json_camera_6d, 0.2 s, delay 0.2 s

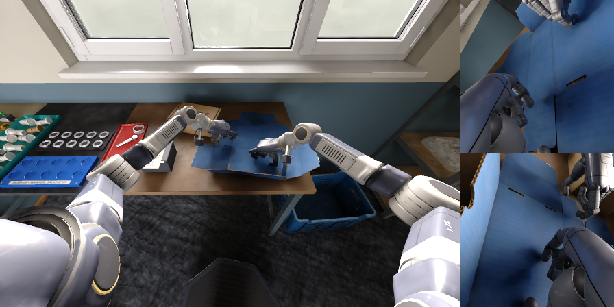R 140 36 719, 0 64 77, -88 -37 31, 34, tips 15 12 109, 15 79 110, 6 44 74, -10 40 67, -21 39 60. L -25 -60 795, 13 44 89, -97 23 2, 36, tips 14 -11 110, 15 -80 110, 6 -44 74, -10 -40 66, -21 -39 60. Base. Head 10 50. Camera 575, 0 -64 -77
{"right": {"position": [0.140, 0.036, 0.719], "rotation": [-0.483, 0.673, -0.560, -0.876, -0.375, 0.305], "gripper": 0.034, "thumb": [0.015, 0.012, 0.109], "index": [0.015, 0.079, 0.110], "middle": [0.006, 0.044, 0.074], "ring": [-0.010, 0.040, 0.067], "little": [-0.021, 0.039, 0.060]}, "left": {"position": [-0.025, -0.060, 0.795], "rotation": [0.194, 0.868, -0.457, -0.973, 0.230, 0.025], "gripper": 0.036, "thumb": [0.014, -0.011, 0.110], "index": [0.015, -0.080, 0.110], "middle": [0.006, -0.044, 0.074], "ring": [-0.010, -0.040, 0.066], "little": [-0.021, -0.039, 0.060]}, "base": [0.000, 0.000, 0.000], "head": [0.173, 0.874]}

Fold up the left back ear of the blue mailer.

{"right": {"position": [0.141, 0.048, 0.732], "rotation": [-0.479, 0.668, -0.569, -0.878, -0.364, 0.311], "gripper": 0.034, "thumb": [0.015, 0.016, 0.112], "index": [0.013, 0.086, 0.113], "middle": [0.006, 0.044, 0.074], "ring": [-0.010, 0.040, 0.066], "little": [-0.021, 0.039, 0.060]}, "left": {"position": [-0.018, -0.068, 0.785], "rotation": [0.198, 0.863, -0.465, -0.969, 0.244, 0.040], "gripper": 0.022, "thumb": [0.017, -0.014, 0.109], "index": [0.015, -0.081, 0.110], "middle": [0.006, -0.044, 0.074], "ring": [-0.010, -0.040, 0.066], "little": [-0.021, -0.039, 0.060]}, "base": [0.000, 0.000, -0.001], "head": [0.171, 0.874]}
